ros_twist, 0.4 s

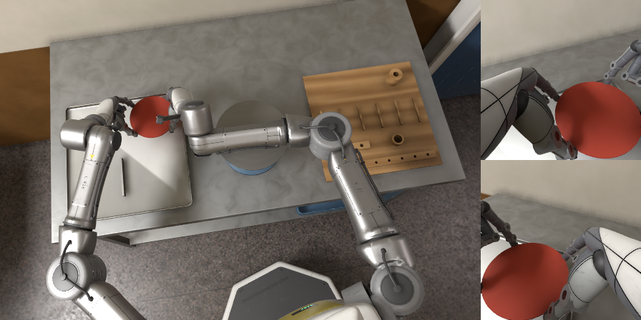R 809 38 47, 14 40 -91, 93 -36 -1, 62, tips 10 -5 134, 16 100 136, 7 48 69, -11 45 61. L 842 144 47, -12 -41 -91, -97 25 1, 56, tips 10 -1 134, 15 -98 136, 7 -48 68, -11 -45 61. Base. Camera 261 50 1138, 27 -12 -95, -45 -89 -2

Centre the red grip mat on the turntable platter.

right_twist: {linear: {x: -0.011, y: -0.020, z: 0.152}, angular: {x: -0.01, y: 0.00, z: 0.11}}
right_gripper: {position: 0.047}
right_thumb: {thumb_x: -0.003, thumb_y: 0.001, thumb_z: 0.000}
right_index: {index_x: 0.000, index_y: 0.000, index_z: 0.000}
right_middle: {middle_x: 0.000, middle_y: 0.002, middle_z: -0.002}
right_ring: {ring_x: 0.000, ring_y: 0.004, ring_z: -0.002}
left_twist: {linear: {x: -0.021, y: -0.015, z: 0.153}, angular: {x: 0.00, y: 0.00, z: 0.11}}
left_gripper: {position: 0.041}
left_thumb: {thumb_x: -0.002, thumb_y: -0.001, thumb_z: -0.002}
left_index: {index_x: 0.002, index_y: 0.003, index_z: 0.000}
left_middle: {middle_x: 0.000, middle_y: 0.000, middle_z: 0.000}
left_ring: {ring_x: 0.000, ring_y: 0.000, ring_z: 0.000}
cmd_vel: {linear: {x: 0.000, y: 0.000}, angular: {z: 0.000}}
